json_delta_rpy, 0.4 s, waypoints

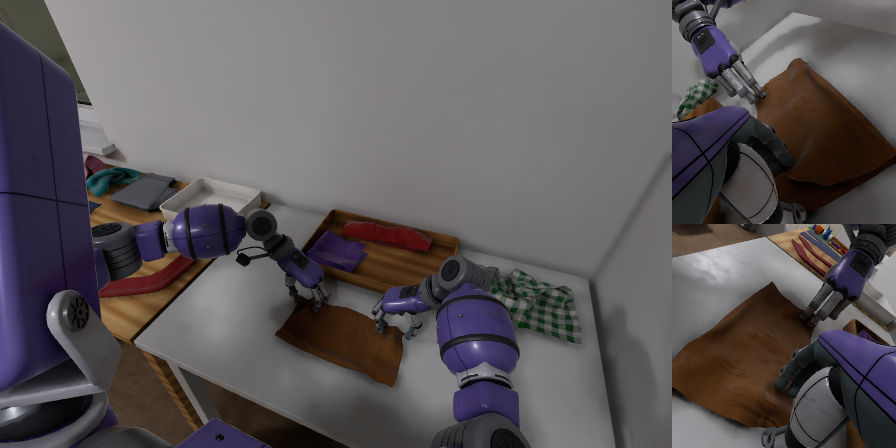R 561 -210 804, 0 2 -100, 0 100 2, 40, tips 15 19 124, 24 74 125, 6 75 125, -10 40 66. L 558 10 804, 0 -1 -100, -1 100 -1, 41, tips 15 -19 124, 24 -75 126, 6 -75 126, -10 -40 66. Base. Camera 88 -302 1468, 71 34 -61, 41 -91 -3

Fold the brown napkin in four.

{"right": {"position": {"x": -8.6, "y": -14.5, "z": 69.2}, "thumb": {"thumb_x": -0.2, "thumb_y": -0.1, "thumb_z": 0.0}, "index": {"index_x": 0.0, "index_y": 0.1, "index_z": 0.0}, "middle": {"middle_x": -0.5, "middle_y": 0.7, "middle_z": 0.2}, "ring": {"ring_x": 0.1, "ring_y": 0.2, "ring_z": -0.7}}, "left": {"position": {"x": -8.0, "y": 14.7, "z": 69.0}, "thumb": {"thumb_x": -0.3, "thumb_y": 0.9, "thumb_z": 0.4}, "index": {"index_x": 0.1, "index_y": -0.3, "index_z": -0.8}, "middle": {"middle_x": 0.0, "middle_y": -0.1, "middle_z": 0.0}, "ring": {"ring_x": 0.0, "ring_y": 0.0, "ring_z": 0.1}}, "base": {"forward": 0.2, "left": 0.0, "turn_left": 0.0}}
